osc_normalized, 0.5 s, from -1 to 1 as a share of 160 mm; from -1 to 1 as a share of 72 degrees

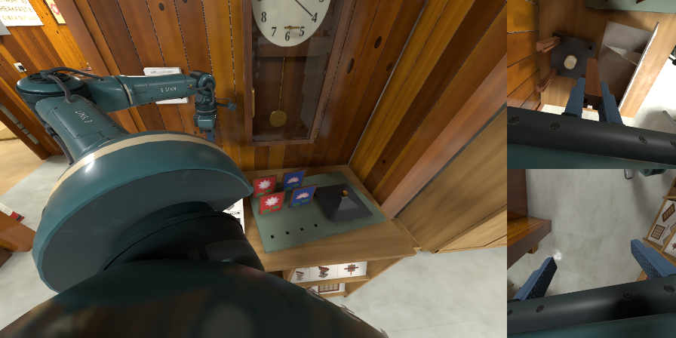R 229 -542 1137, 0 0 -100, 0 100 0, 110. L 218 612 1070, -2 0 -100, -45 -90 1, 20. Base. Head 59 41. Camera 73 72 1417, 39 64 -66, 86 -52 0

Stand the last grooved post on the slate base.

[0.000, 0.000, 0.000, 0.000, 0.000, 0.000, -1.00, 0.002, 0.016, -0.630, 0.000, 0.000, 0.000, 0.99, 0.000, 0.000, 0.000, 0.000, 0.000]
